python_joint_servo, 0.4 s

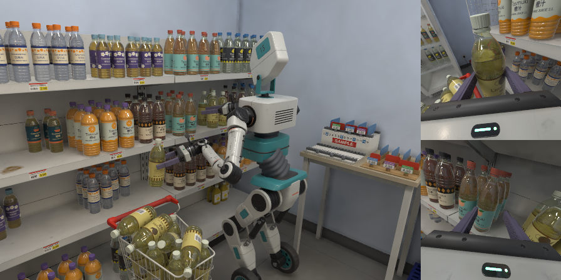R joints 55 11 -61 132 -1 -88 46, 483 72 1055, 87 45 -20, 47 -88 10, 75. L joints -38 36 14 141 -34 -88 -101, 302 563 860, 41 86 -30, 91 -42 2, 79. Torso joints 279. Base. Camera -947 1375 1423, 70 -66 -28, -68 -73 3
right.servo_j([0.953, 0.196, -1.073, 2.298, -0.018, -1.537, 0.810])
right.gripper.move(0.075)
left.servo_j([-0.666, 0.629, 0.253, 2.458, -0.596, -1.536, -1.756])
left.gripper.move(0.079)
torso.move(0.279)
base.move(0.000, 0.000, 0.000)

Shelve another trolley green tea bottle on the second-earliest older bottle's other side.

right.servo_j([0.860, 0.195, -1.200, 2.210, -0.040, -1.258, 0.824])
left.servo_j([-0.644, 0.679, 0.020, 2.424, -0.687, -1.361, -1.737])
left.gripper.move(0.069)
